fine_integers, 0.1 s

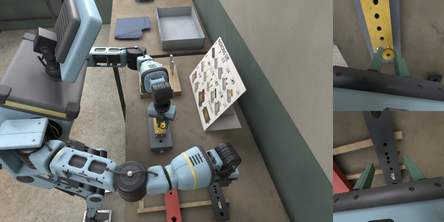R 677 -338 888, 0 0 -100, 100 0 0, 66. L 495 -49 920, 0 1 -100, 94 -34 0, 25. Base. Camera 446 -709 1757, 7 66 -75, 99 -11 -1
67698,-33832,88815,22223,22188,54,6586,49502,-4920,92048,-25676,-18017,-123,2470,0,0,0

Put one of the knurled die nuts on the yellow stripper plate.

67688,-33828,88812,22230,22176,51,6586,49510,-4913,91648,-25687,-18024,12,0,6,-1,0
